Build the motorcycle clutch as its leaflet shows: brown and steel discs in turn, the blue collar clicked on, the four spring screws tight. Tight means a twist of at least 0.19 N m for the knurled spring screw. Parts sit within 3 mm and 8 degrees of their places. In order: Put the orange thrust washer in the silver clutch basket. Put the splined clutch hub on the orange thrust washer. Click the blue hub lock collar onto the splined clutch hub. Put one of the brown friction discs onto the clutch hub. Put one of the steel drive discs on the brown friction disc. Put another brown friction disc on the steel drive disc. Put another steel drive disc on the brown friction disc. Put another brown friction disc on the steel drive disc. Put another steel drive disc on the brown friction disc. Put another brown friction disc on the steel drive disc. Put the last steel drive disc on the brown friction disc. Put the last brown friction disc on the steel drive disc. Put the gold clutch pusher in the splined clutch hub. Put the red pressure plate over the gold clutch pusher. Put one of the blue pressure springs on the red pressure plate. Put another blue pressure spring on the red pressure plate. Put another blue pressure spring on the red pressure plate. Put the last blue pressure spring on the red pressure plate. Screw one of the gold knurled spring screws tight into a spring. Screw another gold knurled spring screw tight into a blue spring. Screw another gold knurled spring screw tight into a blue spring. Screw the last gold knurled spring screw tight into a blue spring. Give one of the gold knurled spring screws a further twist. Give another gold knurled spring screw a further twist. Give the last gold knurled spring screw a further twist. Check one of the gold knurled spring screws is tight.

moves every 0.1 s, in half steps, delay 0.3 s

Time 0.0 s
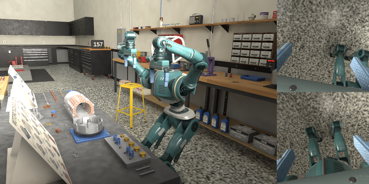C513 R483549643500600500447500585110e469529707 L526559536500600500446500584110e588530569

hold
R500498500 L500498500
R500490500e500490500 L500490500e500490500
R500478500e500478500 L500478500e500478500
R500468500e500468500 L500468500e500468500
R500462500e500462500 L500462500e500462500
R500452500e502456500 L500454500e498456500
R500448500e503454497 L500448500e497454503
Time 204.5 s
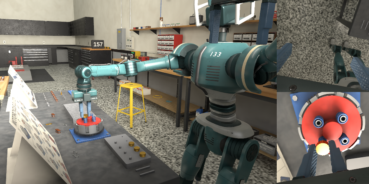C513 R434594504500600500595500531023e486541557 L549502369500600500454500589110e613473396

R500502498500572500500
R500502498500528500500
hold
hold
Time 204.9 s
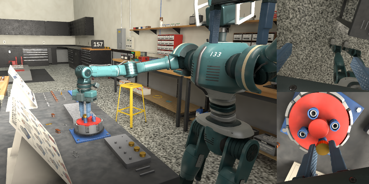C513 R434594504500600500590500457023e486542557 L549502368500600500454500589110e613473396

R500502500498500500515
R500502500498500500508
hold
hold
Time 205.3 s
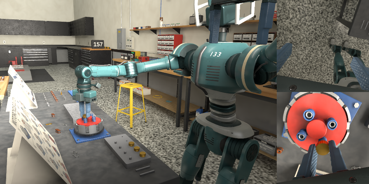C513 R434594503500600500589500455027e486543557 L549502368500600500454500589110e613473396

R500500500500490500500
R500500500500450500500
R500500500500406502500e497488503
R500498500500382502500
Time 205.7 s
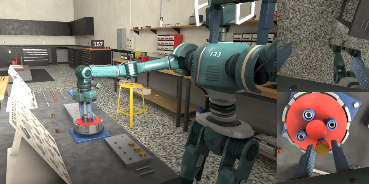C513 R434594503500600499590500457031e486543557 L549502368500600500454500589110e613473396

R500498500500378500500
R502500500500378500500
R500500500500378500500
R500500500500378500500e498488500
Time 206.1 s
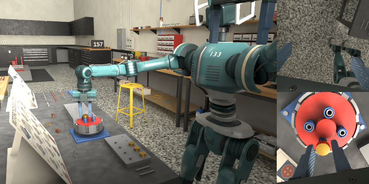C513 R434594504500600499594500533031e486541558 L549502369500600500454500589110e613473396

R500500500500376500500
R500500502500378502500
R500500502500378502500
R500500500500378500500
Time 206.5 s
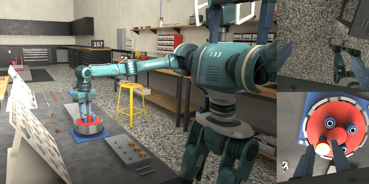C513 R434594503501600500533500594031e486539558 L549502368500600500454500589110e613473396

R500500500502378500500
R500500500502380500500e500490498
R500500500500378500500
R498500500500378500500
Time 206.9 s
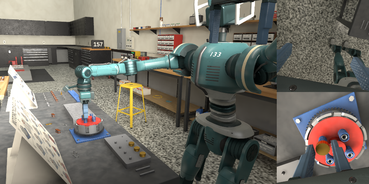C513 R434594504501600500447500585031e485539558 L549502368500600500454500589110e613473396

R500500500500380500500
R500500500500378500500e498492500
R500500500500378500500
R500500500500378502500
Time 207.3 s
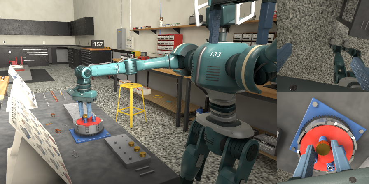C513 R434594504500600501400500502031e485538558 L548502368500600500454500589110e613473396

R498500500500380502500
R498500500500378500500e501492504
R500500500500378500500
R500500500500378500500
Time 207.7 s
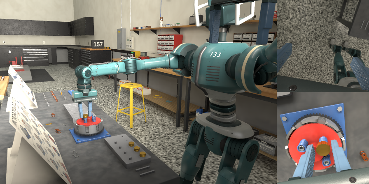C513 R434594504499600501428500431031e485537558 L549502368500600500454500589110e613473396

R500500500500378500500
R500500498500380500500
R500500498500386500500e500494500
R500500500500428500500
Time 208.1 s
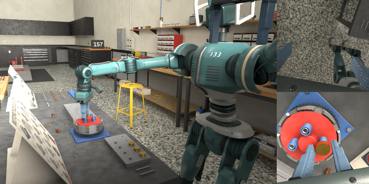C513 R433594504499600500520500402031e485536558 L549502368500600500454500589110e613473396

R500500500500472500500
hold
R500500500
R500500500500502500469
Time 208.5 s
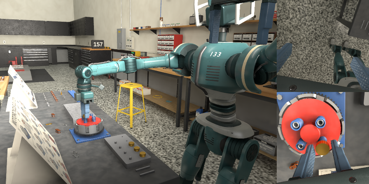C513 R433594504499600500560500420031e485536558 L549502368500600500454500589110e613473396

hold
hold
hold
R500500500500508500500
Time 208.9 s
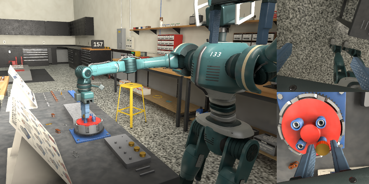C513 R433594504500600500559500420023e485536558 L549502369500600500454500589110e613473396

R500500500500550500500
R500500500500594500500
R500500500500616500500e500500500
R500500500500622500500
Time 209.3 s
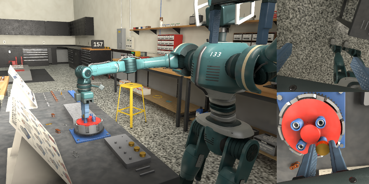C513 R433594504500600500538500408023e485536558 L549502368500600500454500589110e613473396

R500500500500622500500
R500500500500622500500
R502500500500622500500e500500498
R502500500500622500500
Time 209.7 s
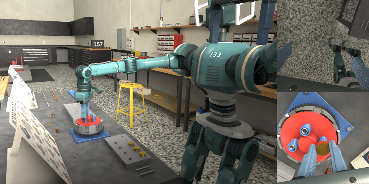C513 R433594504500600501453500412023e485537558 L549502368500600500454500589110e613473396

R502500500500624500500
R502500500500622500500
R502500500500622500500e500502498
R502500500500622500500
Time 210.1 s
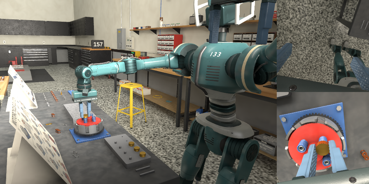C513 R434594504500600501404500471023e485537558 L548502369500600500454500589110e613473396

R500500500498622500500
R500500500498622500500
R500500500500622500500e500502498
R500500500500620498500
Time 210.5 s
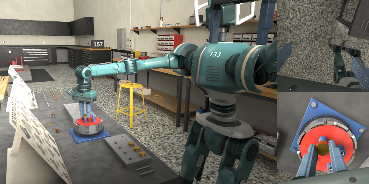C513 R434594504500600501418500557023e485538558 L549502368500600500454500589110e613473396

R500500500498622500500
R500500498500622500500
R500500498498622498500e500502500
R500500498498622500500
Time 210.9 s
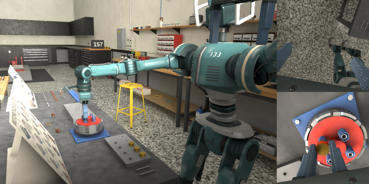C513 R434594504500600501493500600023e486540558 L549502368500600500454500589110e613473396

R500500498498624500500
R500500498498624500500
R500500498498622500500e500504502
R500500498498622500500
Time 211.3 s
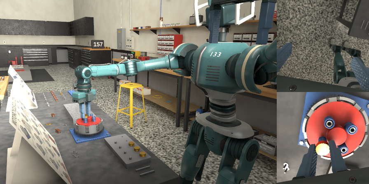C513 R434594504500600500573500568023e486541557 L548502369500600500454500589110e613473396

R500500500498622500500
R500500500500614500500
R500500500500574500500
hold
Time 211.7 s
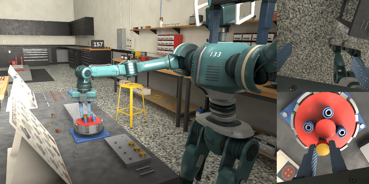C513 R434594504500600500599500486023e486542557 L548502369500600500454500589110e613473396

hold
hold
R500500500500500500515
R500500500500500500508
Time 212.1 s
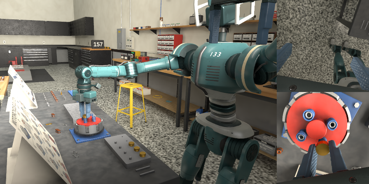C513 R434594504500600500589500455023e486543557 L549502368500600500454500589110e613473396

hold
R500500500
R500500500500474500500e499490504
R500500500500426500500
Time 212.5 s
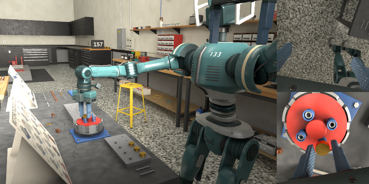C513 R434594503500600500589500455031e486543557 L549502368500600500454500589110e613473396

R500498500498390500500
R500500500500380500500
R500500500500378502500
R502500500500378500500e498490502
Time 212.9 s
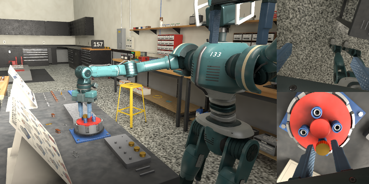C513 R434594503500600499599500510031e486542558 L549502368500600500454500589110e613473396

R500500502500378500500
R500500500500378500500
R500500500500378500500
R500500500500378500500
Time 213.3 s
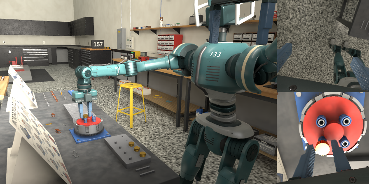C513 R434594504500600500563500577031e486540558 L549502368500600500454500589110e613473396

R500500500500378500500e498488498
R500500500500378500500
R500500502500378502500
R500500502500378502500
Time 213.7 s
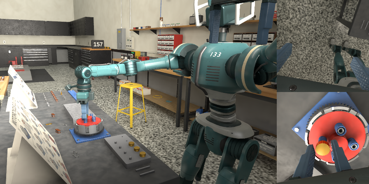C513 R434594504501600500479500598031e485539558 L549502369500600500454500589110e613473396

R500500500500378500500
R498500500500380500500e498492498
R500500500500378500500
R500500500500378500500
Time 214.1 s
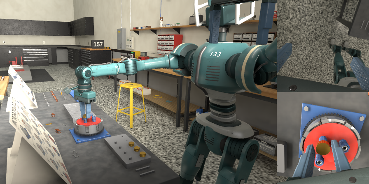C513 R434594504500600500406500535031e485538558 L549502369500600500454500589110e613473396

R500500500500378500500
R498500500500378502500e498492500
R500500500500378502500
R500500500500378502500
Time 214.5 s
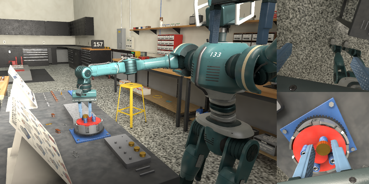C513 R434594504500600501409501459031e485538558 L549502368500600500454500589110e613473396

R500500500500378500500
R498500498500378500500
R500500498500378500500e500492502
R500500498500378500500
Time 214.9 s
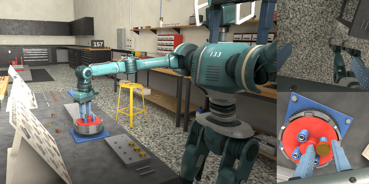C513 R433594504499600500486500401031e485537559 L549502368500600500454500589110e613473396

R500498500500406500500
R500500500500452500500
hold
hold
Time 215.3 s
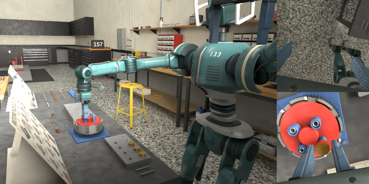C513 R433594503500600500554500416031e485536558 L549502368500600500454500589110e613473396

hold
R500500500500500500469
hold
hold
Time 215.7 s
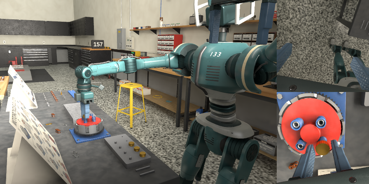C513 R433594504499600500559500419031e485536558 L549502368500600500454500589110e613473396

hold
R500500500500528500500
R500500500500574500500
R500500500500608500500e500500500
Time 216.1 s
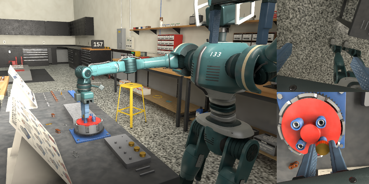C513 R433594504499600500559500419023e485536558 L549502368500600500454500589110e613473396

R500500502500620500500
R502500502500622500500
R502500500500622500500
R502500500500622500500e500498498
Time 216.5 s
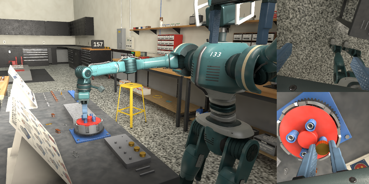C513 R433594504499600500495500400023e485536558 L549502368500600500454500589110e613473396

R502500500500622498500
R502500500500622498500
R502500500500622500500
R502500500500622500500
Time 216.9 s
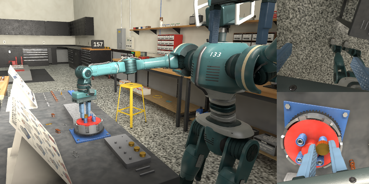C513 R433594504500600501413500451023e485537558 L548502369500600500454500589110e613473396

R502500500500622500500e500498500
R502500500500622500500
R502500500498622500500
R500500498498622500500
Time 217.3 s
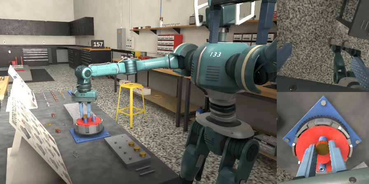C513 R434594504500600501404500526023e485538558 L548502369500600500454500589110e613473396

R500500498500622500500
R500500498500622498500e502504498
R500500498498620500500
R500500498498622500500
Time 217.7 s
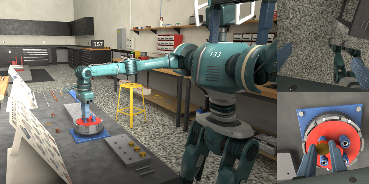C513 R434594504500600501471499596023e485539558 L549502369500600500454500589110e613473396

R500500500498624500500e501506504
R500500498498622500500
R500500498498622498500
R500500498498622500500e500504500
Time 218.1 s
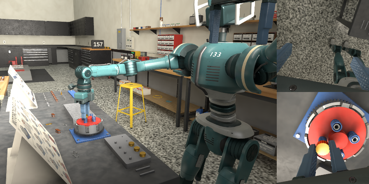C513 R434594504500600500546500589023e486540558 L549502368500600500454500589110e613473396

R500500500498624500500
R500500500500622500500
R500500500500622500500
R500500500500596500500e500502500
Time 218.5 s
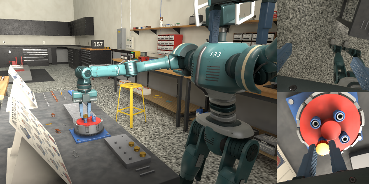C513 R434594503500600500598500519023e486541558 L548502369500600500454500589110e613473396

R500500500500548500500
hold
hold
R500500500500500500514
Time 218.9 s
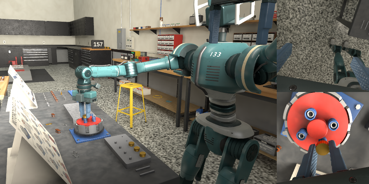C513 R433594503500600500589500455023e486542557 L549502368500600500454500589110e613473396

R500500500500500500508
hold
hold
R500500500500492500500
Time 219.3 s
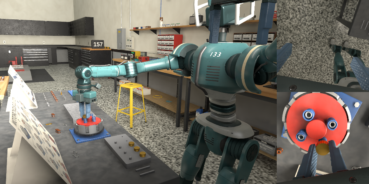C513 R434594503500600500589500455031e486542557 L549502368500600500454500589110e613473396

R500500500500454500500
R500500500500414500500
R500500500500396500500
R500500500500392500500e501492504
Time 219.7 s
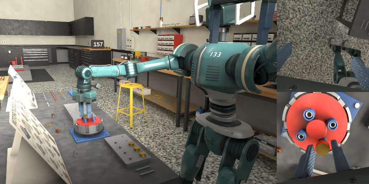C513 R434594503500600500595500467031e486542557 L549502368500600500454500589110e613473396

R500500500500390500500
R500500502500390500500
R502500500500390500500
R500500500500390500500e501490504
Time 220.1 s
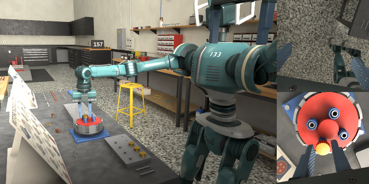C513 R434594503500600500590500544031e486541557 L549502368500600500454500589110e613473396

R500500500500392500500
R500500502500390500500
R500500502500390500500
R500500502500398500500
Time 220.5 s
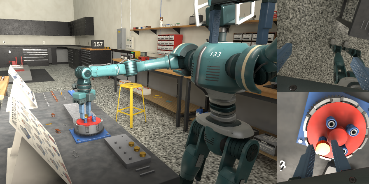C513 R434594504500600500531500595031e486540558 L549502368500600500454500589110e613473396

R500500500500434500500
hold
hold
hold
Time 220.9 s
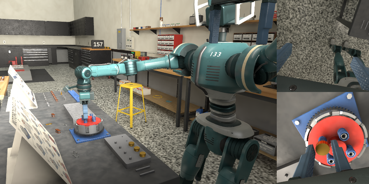C513 R434594504501600500465500594031e486539558 L549502368500600500454500589110e613473396

R500500500500500500469
hold
hold
hold
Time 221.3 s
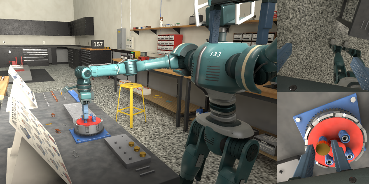C513 R434594504501600500463500593026e486539558 L549502368500600500454500589110e613473396

R500500500500524500500
R500500500500568500500e498496500
R500500500500600500500
R500500500500610500500
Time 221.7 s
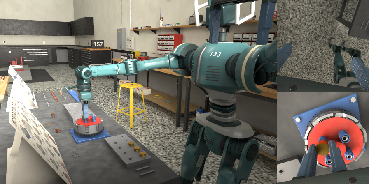C513 R434594504501600500469500595023e486540558 L549502368500600500454500589110e613473396

R500500500500610500500
R500500500500610500500
R500500500500610500500e500502500
R500500500500612500500
